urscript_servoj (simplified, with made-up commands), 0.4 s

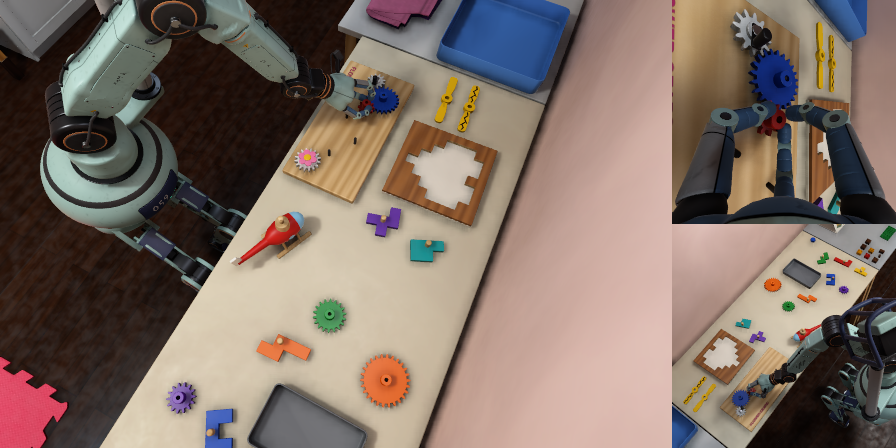R joints -45 32 113 8 -24 45, 421 473 72, 53 57 -62, 85 -37 38, 17, tips 0 -19 146, 9 5 143, -17 10 146. Torso joints 149. Base. Camera 683 -237 982, -17 35 -92, 88 47 2
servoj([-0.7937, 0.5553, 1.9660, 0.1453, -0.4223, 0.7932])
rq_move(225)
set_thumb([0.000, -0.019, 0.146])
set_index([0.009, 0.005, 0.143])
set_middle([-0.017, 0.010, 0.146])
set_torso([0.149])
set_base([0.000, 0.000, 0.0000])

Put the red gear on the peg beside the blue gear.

servoj([-0.7909, 0.5778, 1.9633, 0.1338, -0.4417, 0.8026])
rq_move(252)
set_thumb([0.000, -0.013, 0.144])
set_index([0.010, 0.005, 0.142])
set_middle([-0.012, 0.004, 0.143])
set_base([0.000, 0.000, -0.0003])
